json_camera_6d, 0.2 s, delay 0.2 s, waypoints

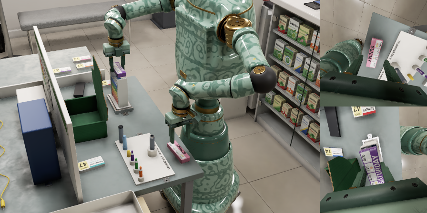R -193 -174 1775, -1 85 53, 93 -19 31, 39. L 77 121 1525, 0 83 55, -89 25 -38, 60. Base. Camera 1023, 1 -84 -55
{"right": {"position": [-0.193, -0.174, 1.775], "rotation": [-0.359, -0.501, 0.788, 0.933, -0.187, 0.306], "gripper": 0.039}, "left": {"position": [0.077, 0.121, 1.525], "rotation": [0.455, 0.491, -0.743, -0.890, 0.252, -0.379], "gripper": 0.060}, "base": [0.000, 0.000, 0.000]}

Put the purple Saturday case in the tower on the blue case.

{"right": {"position": [-0.194, -0.169, 1.780], "rotation": [-0.362, -0.495, 0.790, 0.932, -0.186, 0.310], "gripper": 0.029}, "left": {"position": [0.077, 0.120, 1.525], "rotation": [0.458, 0.491, -0.741, -0.889, 0.253, -0.381], "gripper": 0.060}, "base": [0.000, 0.000, 0.000]}
